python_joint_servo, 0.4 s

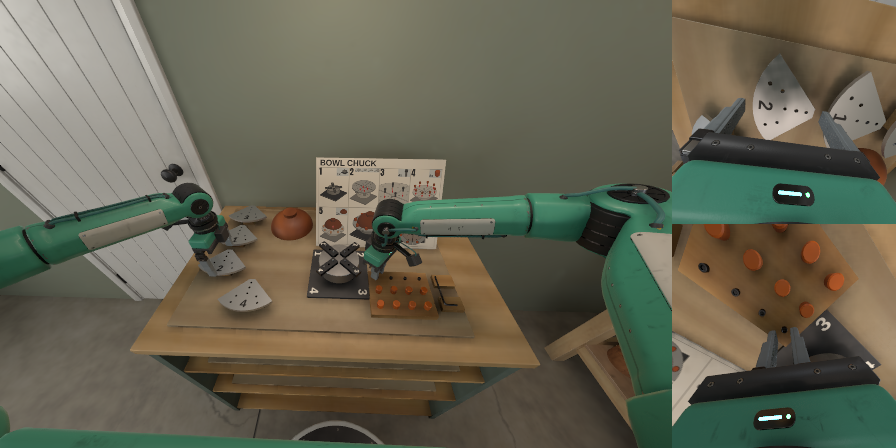R joints 92 32 -107 106 -93 74 -157, 543 -105 57, 1 0 -100, -78 63 0, 20. L joints 82 61 -91 101 85 -83 -50, 574 370 71, -2 0 -100, 100 0 -2, 110. Torso joints 654. Base. Camera 140 4 602, 75 3 -67, 3 -100 0
right.servo_j([1.606, 0.551, -1.869, 1.843, -1.627, 1.288, -2.735])
right.gripper.move(0.020)
left.servo_j([1.425, 1.066, -1.591, 1.759, 1.479, -1.449, -0.874])
left.gripper.move(0.110)
torso.move(0.654)
base.move(0.000, 0.000, 0.000)

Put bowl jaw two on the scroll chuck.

right.servo_j([1.583, 0.551, -1.881, 1.838, -1.652, 1.270, -2.732])
left.servo_j([1.394, 1.060, -1.597, 1.749, 1.454, -1.413, -0.874])
left.gripper.move(0.083)
